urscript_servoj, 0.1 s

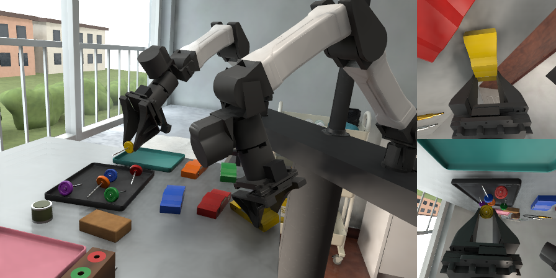R joints 29 57 60 12 87 -10, 627 17 855, 65 43 -63, -61 78 -10, 29. L joints -2 51 73 76 106 97, 442 321 800, -34 27 -90, -94 -15 31, 40. Camera 778 763 1090, -41 -87 -27, -91 41 8
servoj([0.5061, 1.0021, 1.0445, 0.2069, 1.5117, -0.1781]) # right
rq_move(156) # right
servoj([-0.0401, 0.8977, 1.2710, 1.3215, 1.8565, 1.6887]) # left
rq_move(119) # left

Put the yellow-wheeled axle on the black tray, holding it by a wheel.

servoj([0.4569, 1.0918, 0.9037, 0.2316, 1.4679, -0.3096]) # right
rq_move(167) # right
rq_move(153) # left
